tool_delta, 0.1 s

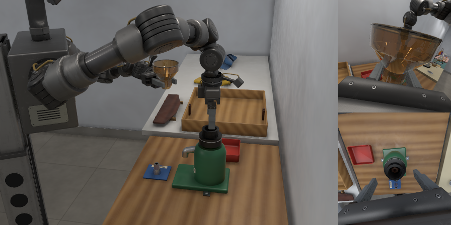R 127 522 1088, 0 100 1, -6 1 -100, 99. L -15 503 1386, 59 0 -81, -81 0 -59, 50. Base. Camera 1553, -1 42 91, 100 2 0

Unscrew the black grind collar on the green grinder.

R500500502500500496500 L500500500500500500490 B500500500
